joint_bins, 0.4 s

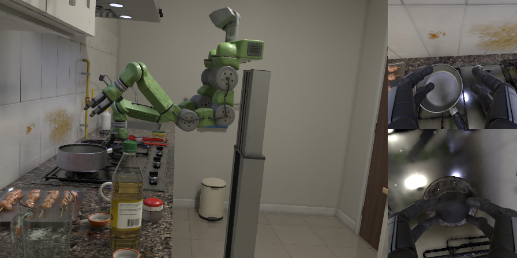R joints -28 26 33 42 45 -126 82, 562 55 24, 0 0 -100, 98 -18 0, 49, tips 19 -32 137, 18 33 136, -18 33 136, -18 -33 136. L joints 13 -3 70 69 50 -113 115, 643 274 274, 70 -6 -71, -9 -100 0, 74, tips 18 45 147, 18 -45 147, -18 -45 147, -18 45 147. Torso joints 787. Base. Camera 296 1785 441, -6 -99 -14, -100 5 8

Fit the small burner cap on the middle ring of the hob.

128 132 125 125 126 131 126 68 128 128 128 128 128 128 128 128 128 128 128 128 128 128 128 128 128 128 128 150 128 128 128 128 128 128 128 128 128 128 128 128 128 128 128 128
